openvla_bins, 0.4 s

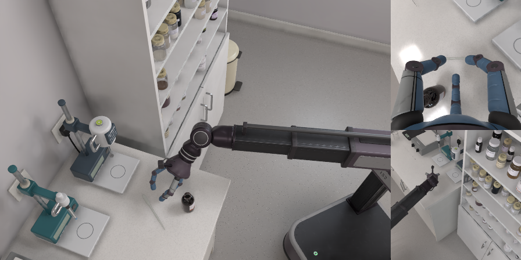R -113 208 1244, -54 79 30, -18 -46 87, 44, tips 0 -30 147, 26 15 147, -26 15 147. Camera 2139, -1 -57 -82

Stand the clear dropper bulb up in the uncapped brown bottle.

116 132 139 114 182 148 79 128 128 128 128 128 128 128 128 128
